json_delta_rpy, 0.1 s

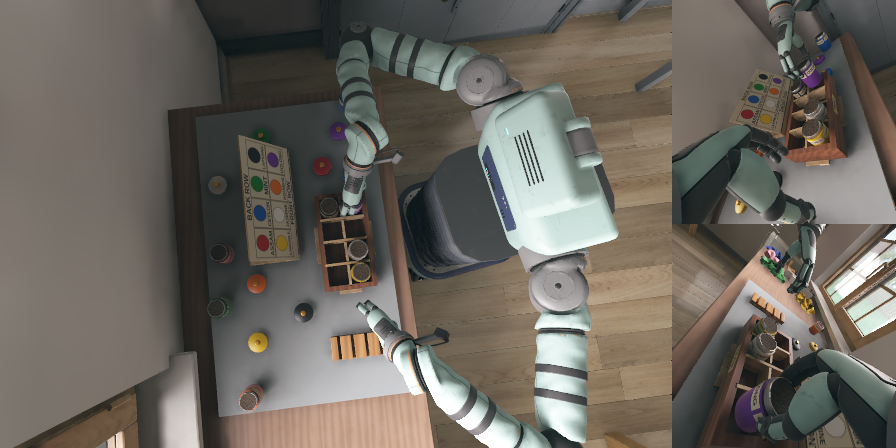R 450 -81 132, 0 0 -100, 58 81 0, 43, tips 13 11 104, 18 67 105, 3 66 105. L 474 200 164, 0 0 -100, -50 86 0, 59, tips 12 -3 104, 18 -75 105, 3 -75 105. Base. Camera 541 98 1105, -4 -14 -99, -96 27 0

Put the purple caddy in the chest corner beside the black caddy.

{"right": {"position": {"x": 0.0, "y": -0.2, "z": -4.4}, "grip": 0.34}}
